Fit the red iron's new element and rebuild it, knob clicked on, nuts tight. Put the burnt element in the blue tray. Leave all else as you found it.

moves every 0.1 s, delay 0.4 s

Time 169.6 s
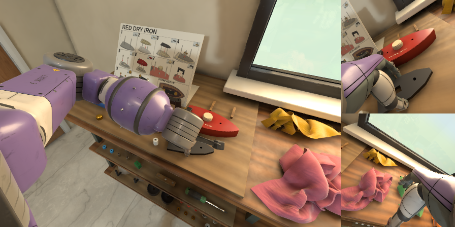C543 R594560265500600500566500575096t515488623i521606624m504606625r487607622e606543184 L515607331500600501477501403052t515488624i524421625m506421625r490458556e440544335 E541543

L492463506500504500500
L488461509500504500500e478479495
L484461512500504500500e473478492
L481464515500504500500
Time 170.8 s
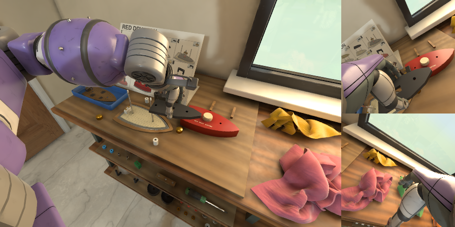C543 R594560265500600500566500575096t515488623i521606624m504606625r487607622e606543183 L501573343500600501466501406052t515488624i524421626m506421626r490458556e416529326 E541543

L469489523500504500500
L472494522500504500500
L476501518500503500500
L482506514500502500500t501469494m500515496r500499500
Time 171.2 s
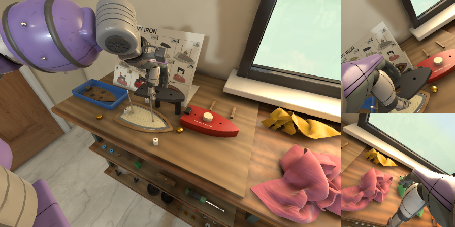C543 R594560265500600500566500575096t515488623i521606624m504606625r487607622e606543183 L489565352500600501460501408052t515488624i524421626m506421626r490458556e404528317 E541543

L487511510501502500500e493504492
L492513506501502500500
L495512503
L498508501
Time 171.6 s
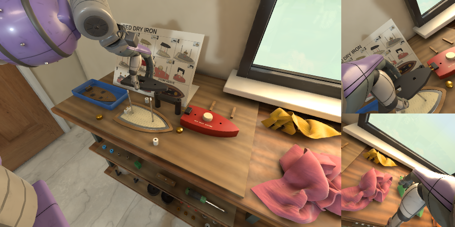C543 R594560265500600500566500575096t515488623i521606624m504606625r487607622e606543183 L477563361501600500455501411052t515488624i524421626m506421626r490458556e397528310 E541543

hold
hold
hold
hold
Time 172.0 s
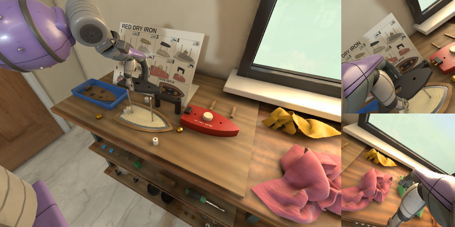C543 R594559265500600500566500575096t515488623i521606624m504606625r487607622e606542184 L473567364501600501453501412052t514488624i524421626m506421626r490457556e395529307 E541543

L501503500500500501500
L501508500
L501509500500500501500
L500506500500499501500
L500505500
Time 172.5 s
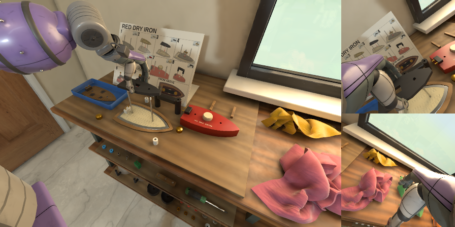C543 R594559265500600500566500575096t515488623i521606624m504606625r487607622e606543184 L473569364501600501453501412052t514488624i524421626m506421626r490457556e395529307 E541543

L500504500
L500504500t503469494i498515498
L501503500
L500504500
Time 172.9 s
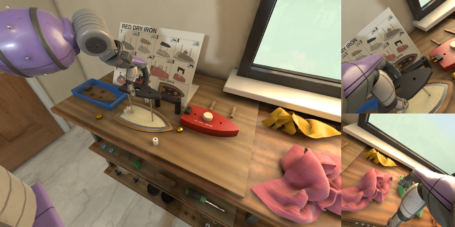C543 R594559265500600500566500575096t515488623i521606624m504606625r487607622e606543184 L473572364499600501454501411052t514488624i524421626m506421626r490457556e395529307 E541543

L500504500
hold
hold
hold
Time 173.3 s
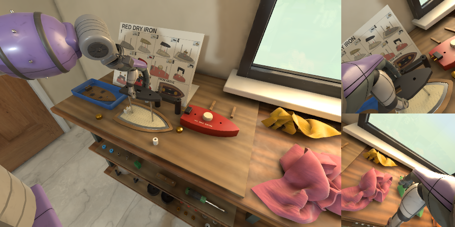C543 R594559265500600500566500575096t515488623i521606624m504606625r487607622e606543184 L473575365499600501454501411052t514488624i523421626m506421626r490457556e395529307 E541543

L500503499500501500500
L500507499
L500506500
L500501500
hold
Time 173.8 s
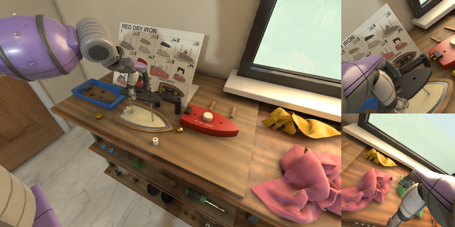C543 R594559265500600500566500575096t515488623i521606624m504606625r487607622e606543184 L473576365499600501454500411052t515488624i523421626m506421626r490457556e395529307 E541543

hold
L500504500
L500511500
L500519500
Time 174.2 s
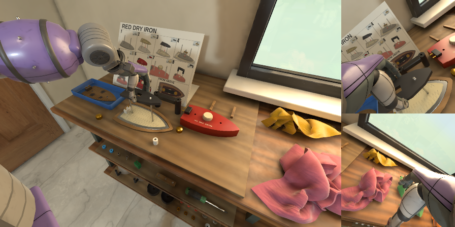C543 R594559265500600500566500575096t515488623i521606624m504606625r487607622e606543184 L473578365499600501453500412052t515488624i523421626m506421626r490457556e395529307 E541543

L500523499
L500526500
L500529500
L500527500
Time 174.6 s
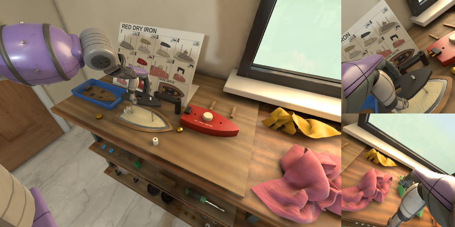C543 R594559265500600500566500575096t515488623i521606624m504606625r487607622e606543184 L473582365499600501453500412052t515488624i523421626m506421626r490457556e395529307 E541543

L500524499
L500518499
L500514499
L500510500
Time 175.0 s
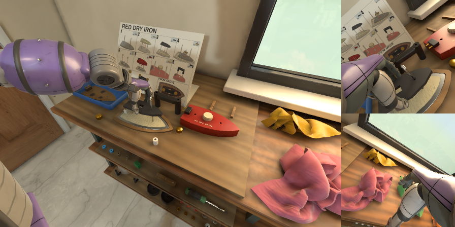C543 R594559265500600500566500575096t515488623i521606624m504606625r487607622e606543184 L473594365499600501453500412052t515488624i523421626m506421626r490457556e396529308 E541543

L500508500t502476496i499511498m500511497
L500504500t500492499i500504499m500504499
Lt500501500i500499500m500499500
Lt500501500i500499500m500499500
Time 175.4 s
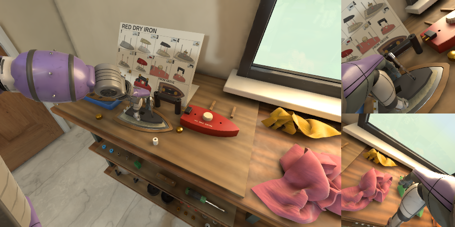C543 R594559265500600500566500575096t515488623i521606624m504606625r487607622e606543184 L473601364499600501453500412052t515488624i523421626m506421626r490457556e397530310 E541543

Lt500501500i500498500m500498500
Lt500502500i500498500m500498500
Lt500505500i500495500m500494500r500501501
Li500493500m500493500r500501505
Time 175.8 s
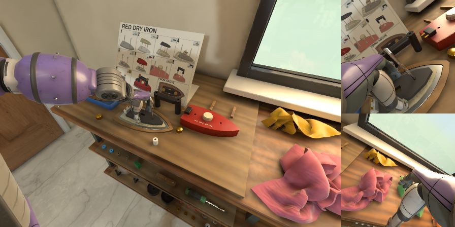C543 R594559265500600500566500575096t515488623i521606624m504606625r487607622e606543184 L473603365499600501453501412055t515490624i524420626m506420626r490457556e398530311 E541543

Lt500503500i500495500r500503507
Lr500502507
Lr500501505
Lt500499500r500500503
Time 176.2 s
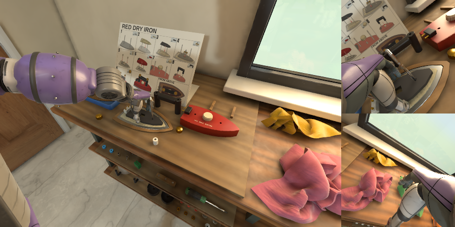C543 R594559265500600500566500575096t515488623i521606624m504606625r487607622e606543184 L473603365499600501453501412062t515493624i524416626m507416626r490457556e398530311 E541543

Lr500500502
hold
hold
L500483500t500495500i500504500m500506500
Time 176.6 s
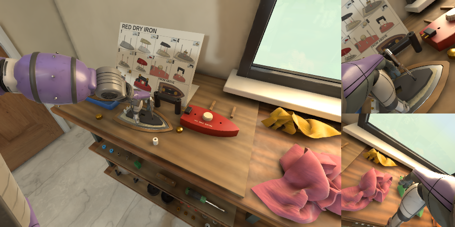C543 R594559265500600500566500575096t515488623i521606624m504606625r487607622e606543184 L473603365499600501453501412068t515495624i524413626m507412626r490460564e398530311 E541543

L500467501500501500500t500489500i500510500m500511500
L503461504499504499500t500488500i500511500m500512500
L506468508497507499500t500489500i500511500m500513500
L508471515496511497500t500490500i500510500m500506500
L510472520494515496500i500506500m500506500
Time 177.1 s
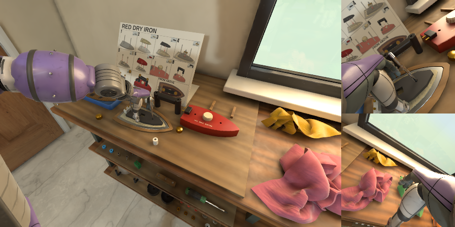C543 R594559265500600500566500575096t515488623i521606624m504606625r487607622e606543184 L473599365499600501453501412063t515492624i524414626m507414626r490460566e398530310 E541543

L510473525494518495500t500497500i500504500m500504500
L509476529494519495500t500501500m500502500
L506484533494518495500t501493499i500505499m500505499r500500499
Re500500499 L503492536494518495500t500498500i500501500m500500499r500500501e529499526
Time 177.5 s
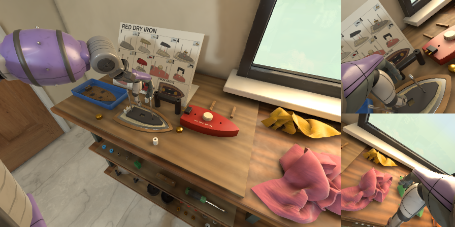C543 R594559265500600500566500575096t515488623i521606624m504606625r487607622e606543184 L476585369502600497443498418036t515479625i524428626m507428626r490460566e397529310 E541543

L498503537494518495500r500500501
L494512534495518495500r500500501
L489525526494518495500i500499500
L487529519495518495500
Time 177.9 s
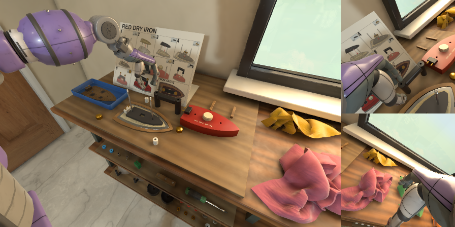C543 R594559265500600500566500575096t515488623i521606624m504606625r487607622e606543184 L479577381506599486423496436027t515475624i524433625m507432625r490460566e405530318 E541543

L486530508496514496500
L488529499497511497500
L492528497
L497525499500502500500
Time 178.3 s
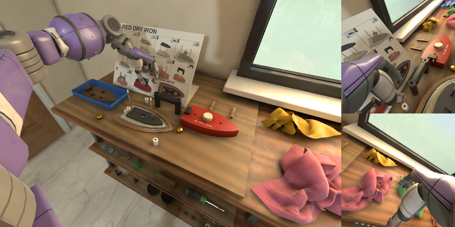C543 R594559265500600500566500575096t515488623i521606624m504606625r487607622e606543184 L477583393509596475409498459029t515475625i524431626m507431625r490460567e420531328 E541543

L499516500
hold
L499500501500500500500
hold
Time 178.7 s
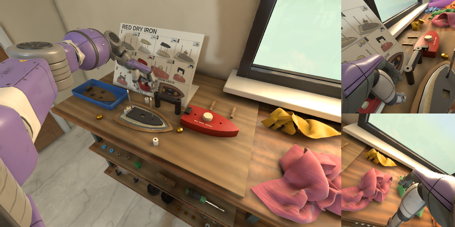C543 R594559265500600500566500575096t515488623i521606624m504606625r487607622e606543184 L473595393509595470404500471029t515475625i524431626m507431625r490460567e430538333 E541543

hold
L501510500
L500520501t500497500i500503500m500502501
L500522501t500494500i500506500m500504501
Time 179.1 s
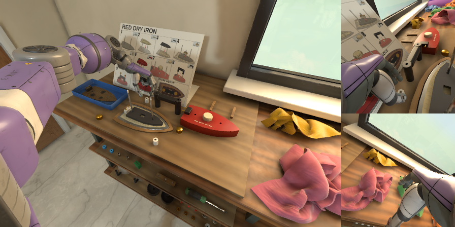C543 R594559265500600500566500575096t515488623i521606624m504606625r487607622e606543184 L473598393509595470404500471029t515475625i524431626m507431625r490460567e432540333 E541543

L499515500m500505500
L499509500t500495500i500506500m500506500
L500503500t500495500i500506500m500506500
Lt500495500i500506500m500505500
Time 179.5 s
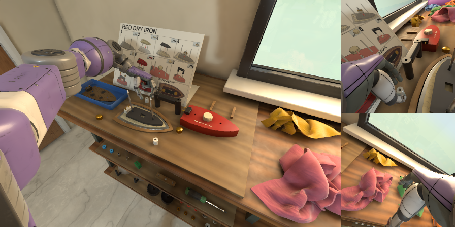C543 R594559265500600500566500575096t515488623i521606624m504606625r487607622e606543184 L473603393509595470404500472027t515474625i524433626m507432625r490460567e434542333 E541543

Lt500495500i500506500m500506500
Lt500500499i500506499m500501499
Lt500494498i499503499m500503498r500500499
Lt501489496i499503498m499505497r500500497
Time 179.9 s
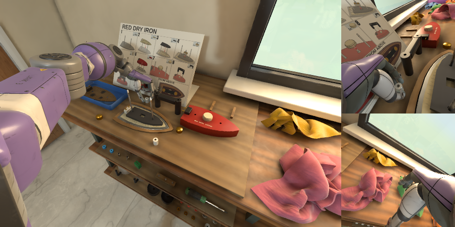C543 R594559265500600500566500575096t515488623i521606624m504606625r487607622e606543184 L473606393509595470404500472013t515468625i524440626m507438626r490460567e436544334 E541543

Lt501486496
L500500500501500500500t501489497r500500497
L500496500505500502500i499504499r500500497
L500489499508500503500r500500497
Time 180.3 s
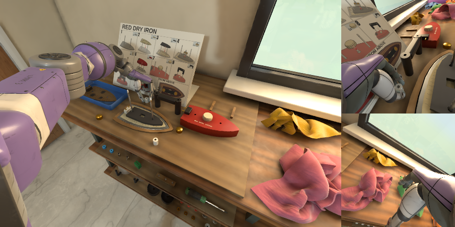C543 R594559265500600500566500575096t515488623i521606624m504606625r487607622e606543184 L473606393509595470404500471011t515468625i524444626m507440625r490460566e436544334 E541543

L499475497506497502500m500506498r500500497e467479488
L497461494503493500500t501490497i499505498r500500497e466476488
L493451488501489500500t501489497
L489448481500486500500t501488496i499506498m500507497r500499497
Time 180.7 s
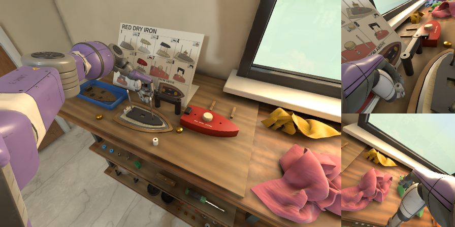C543 R594559265500600500566500575096t515488623i521606624m504606625r487607622e606543184 L473605393507596474404499472010t515466624i524442625m506439625r490460562e433543333 E541543

L486448475500484499500
L484453470499484499500
L482459466499484500500r500499499
L482468465499485500500
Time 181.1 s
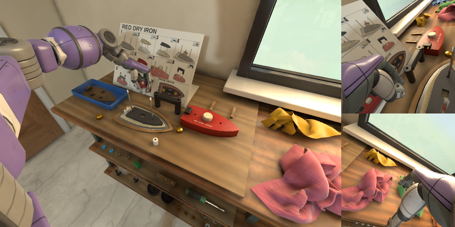C543 R594559265500600500566500575096t515488623i521606624m504606625r487607622e606543184 L471589390508598480408499461010t515466624i524443625m506439626r490460559e418534327 E541543

L485485471499489500500
L491501481499493499500
L496507492
L499504497
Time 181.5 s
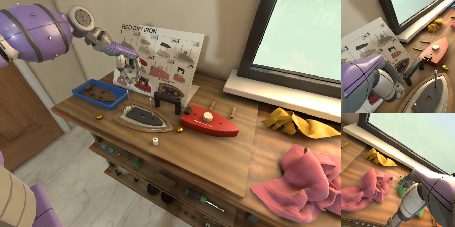C543 R594559265500600500566500575096t515488623i521606624m504606625r487607622e606543184 L464571378512598483419500441009t515466624i524443625m506439626r490458557e400529314 E541543

hold
hold
L499505500501500498500
L498510499503500497500
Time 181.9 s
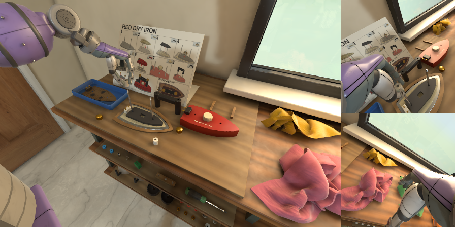C543 R594559265500600500566500575096t515488623i521606624m504606625r487607622e606543184 L460570371515597483425500434009t515466624i524443625m506439626r490458556e393528304 E541543

L499509498
L500505499501500499500
L500504500
L500505501
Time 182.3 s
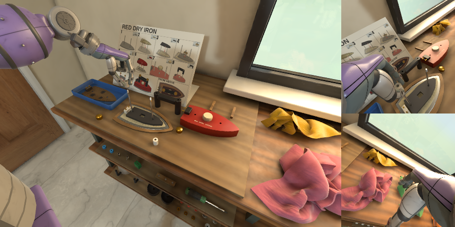C543 R594559265500600500566500575096t515488623i521606624m504606625r487607622e606543184 L460571371517597484425502434009t515466624i524443625m506439626r490458556e392528303 E541543

L500506500
L500506500
hold
hold
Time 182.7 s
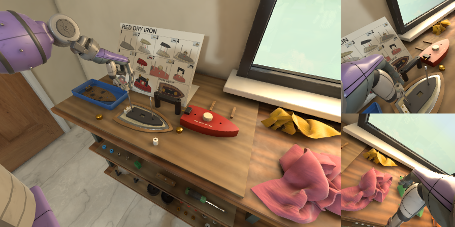C543 R594559265500600500566500575096t515488623i521606624m504606625r487607622e606543184 L460574371518597486425504434009t515466624i524443625m506439626r490458556e391528302 E541543

hold
L500505500
L500509500
L500507500
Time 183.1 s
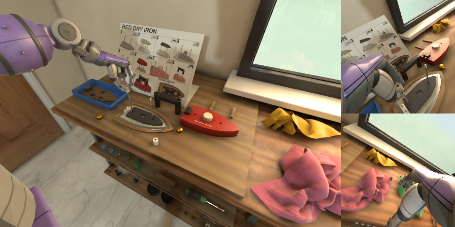C543 R594559265500600500566500575096t515488623i521606624m504606625r487607622e606543184 L460575371518597486425504434009t515466624i524443625m506439626r490458556e391528302 E541543

hold
L500500500
Lt500489497r500499499
L500502500
L500513501496500499500
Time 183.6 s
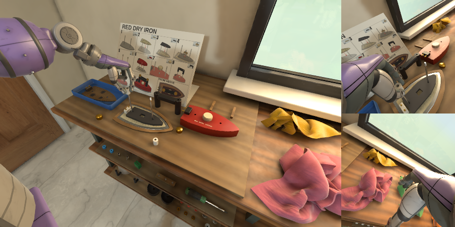C543 R594559265500600500566500575096t515488623i521606624m504606625r487607622e606543184 L460578371518597486425504434009t515466624i524443625m506439626r490458556e391528302 E541543

L500525502492500498500
L500533502493500498500
L500535501496500499500
L499534500
L500532500
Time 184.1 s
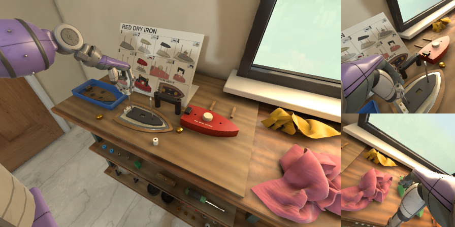C543 R594559265500600500566500575096t515488623i521606624m504606625r487607622e606543184 L460580371518597484425503434009t515466624i524443625m506440626r490457555e392528303 E541543

L500524500
L500515500t501491498i499504499m500505498
L500507500t500497499i500501499m500502499
Lt500501500i500499500m500499500
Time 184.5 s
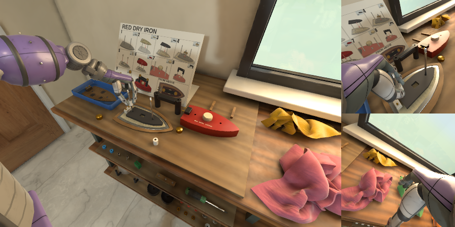C543 R594559265500600500566500575096t515488623i521606624m504606625r487607622e606543184 L460593371520595477425500434009t515466624i524444625m506440625r490457555e395529307 E541543

Lt500501500
Lt500501500i500498500m500498500
Lt500502500i500497500m500497500
Lt500506500i500492500m500494500r500501502
